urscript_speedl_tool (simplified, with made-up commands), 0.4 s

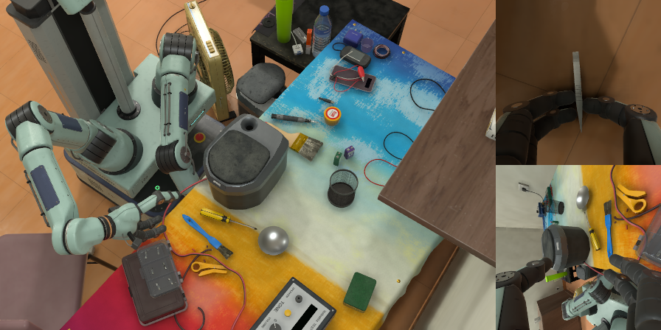R -290 1486 639, 67 57 47, -47 82 -33, 97, tips 0 -58 177, 15 64 177, -15 59 179. L -178 2339 843, 0 100 0, 98 0 -18, 8, tips 0 17 159, 15 -13 160, -15 -14 160. Camera 2341, -4 89 46, 100 4 0

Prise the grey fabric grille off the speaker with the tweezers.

right: speedl(in_tool([0.000, 0.000, 0.000, 0.00, 0.00, 0.00]), a=5)
right: rq_move(93)
right: set_thumb([0.000, 0.000, 0.000])
right: set_index([0.000, 0.000, 0.000])
right: set_middle([0.000, 0.000, 0.000])
left: speedl(in_tool([0.000, 0.000, 0.000, 0.00, 0.00, 0.00]), a=5)
left: rq_move(255)
left: set_thumb([0.000, -0.002, 0.000])
left: set_index([0.000, 0.003, 0.000])
left: set_middle([0.000, 0.004, 0.000])
